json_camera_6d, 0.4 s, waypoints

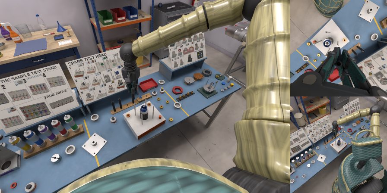R -73 -46 785, 0 66 75, -91 -31 27, 12. Head -16 48. Camera 885, 0 -67 -74
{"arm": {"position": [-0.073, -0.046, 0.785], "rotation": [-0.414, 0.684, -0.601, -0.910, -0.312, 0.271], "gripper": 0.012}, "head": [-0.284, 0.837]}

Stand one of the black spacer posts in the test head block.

{"arm": {"position": [-0.069, 0.041, 0.875], "rotation": [-0.369, 0.697, -0.615, -0.929, -0.279, 0.242], "gripper": 0.006}, "head": [-0.283, 0.837]}
